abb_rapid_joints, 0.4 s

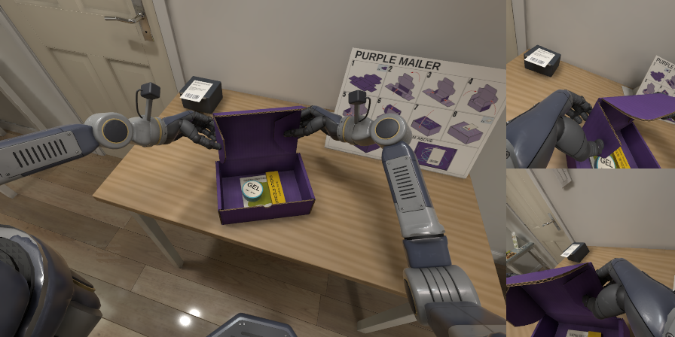R joints 17 42 -34 74 71 -62 23, 584 27 941, -22 84 -50, 97 24 -3, 2, tips 16 40 123, 21 57 125, 5 56 124, -12 56 121, -27 57 109. L joints 76 89 -107 104 111 -18 46, 513 194 950, 10 -84 -54, -96 -23 16, 42, tips 15 -17 124, 21 -74 126, 4 -74 125, -12 -75 122, -28 -77 109. Torso joints 531. Base. Head 12 52. Camera 105 18 1385, 60 13 -79, 21 -98 0
T_ROB_R: MoveAbsJ [17.0,42.4,-34.4,73.8,71.1,-61.9,22.6], vmax, fine, tool0;
T_ROB_R: g_MoveTo 1.9;
T_ROB_R: Set_thumb [15.7,39.6,123.0];
T_ROB_R: Set_index [21.1,56.7,125.3];
T_ROB_R: Set_middle [4.8,56.4,124.0];
T_ROB_R: Set_ring [-12.1,56.4,120.7];
T_ROB_R: Set_little [-27.4,56.7,108.8];
T_ROB_L: MoveAbsJ [75.8,88.7,-106.8,104.0,111.2,-18.1,46.0], vmax, fine, tool0;
T_ROB_L: g_MoveTo 42.3;
T_ROB_L: Set_thumb [14.8,-16.8,124.2];
T_ROB_L: Set_index [21.2,-74.4,125.7];
T_ROB_L: Set_middle [4.2,-73.9,124.9];
T_ROB_L: Set_ring [-12.1,-74.9,122.0];
T_ROB_L: Set_little [-27.5,-76.6,109.0];
Set_torso [530.7];
Set_base [0.0,0.0,0.0];
Set_head [12.0,51.9];

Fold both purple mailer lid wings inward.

T_ROB_R: MoveAbsJ [17.0,42.0,-34.7,73.7,70.3,-61.9,22.9], vmax, fine, tool0;
T_ROB_R: g_MoveTo 0.0;
T_ROB_R: Set_thumb [14.4,63.2,112.6];
T_ROB_R: Set_index [19.8,40.2,118.1];
T_ROB_R: Set_middle [4.9,47.7,119.6];
T_ROB_R: Set_ring [-11.8,52.8,119.7];
T_ROB_R: Set_little [-28.3,53.9,107.9];
T_ROB_L: MoveAbsJ [75.5,88.5,-106.9,103.8,111.2,-18.0,46.1], vmax, fine, tool0;
T_ROB_L: g_MoveTo 39.3;
T_ROB_L: Set_thumb [18.3,-20.2,124.3];
T_ROB_L: Set_little [-27.3,-76.3,108.8];
